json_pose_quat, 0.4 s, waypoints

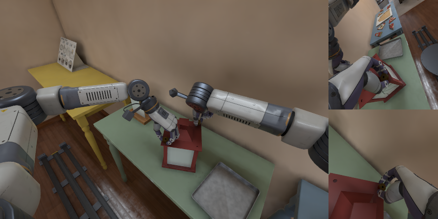R 614 59 969, 0 0 -100, 99 -16 0, 14, tips 16 32 124, 23 61 125, 5 61 124, -10 40 62, -21 40 56. L 466 159 968, 0 1 -100, -2 100 1, 14, tips 14 -33 123, 24 -62 124, 5 -62 124, -10 -40 62, -21 -40 56. Base. Camera 130 32 1404, 73 28 -62, 36 -93 0
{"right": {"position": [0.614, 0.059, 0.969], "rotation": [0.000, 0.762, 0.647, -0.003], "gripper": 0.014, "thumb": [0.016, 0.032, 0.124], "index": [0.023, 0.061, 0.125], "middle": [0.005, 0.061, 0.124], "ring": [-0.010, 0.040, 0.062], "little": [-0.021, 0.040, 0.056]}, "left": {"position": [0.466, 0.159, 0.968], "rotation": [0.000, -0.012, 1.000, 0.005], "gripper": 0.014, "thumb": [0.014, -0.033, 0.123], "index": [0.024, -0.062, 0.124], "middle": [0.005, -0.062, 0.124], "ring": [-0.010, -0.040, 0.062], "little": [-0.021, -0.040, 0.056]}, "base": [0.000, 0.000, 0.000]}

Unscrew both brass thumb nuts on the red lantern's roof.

{"right": {"position": [0.615, 0.057, 0.970], "rotation": [-0.001, 0.484, 0.875, -0.003], "gripper": 0.001, "thumb": [0.015, 0.044, 0.120], "index": [0.023, 0.055, 0.123], "middle": [0.006, 0.059, 0.123], "ring": [-0.010, 0.041, 0.058], "little": [-0.021, 0.040, 0.054]}, "left": {"position": [0.466, 0.158, 0.969], "rotation": [0.002, -0.361, 0.932, 0.002], "gripper": 0.000, "thumb": [0.017, -0.049, 0.118], "index": [0.022, -0.054, 0.122], "middle": [0.006, -0.055, 0.122], "ring": [-0.010, -0.041, 0.057], "little": [-0.021, -0.040, 0.053]}}
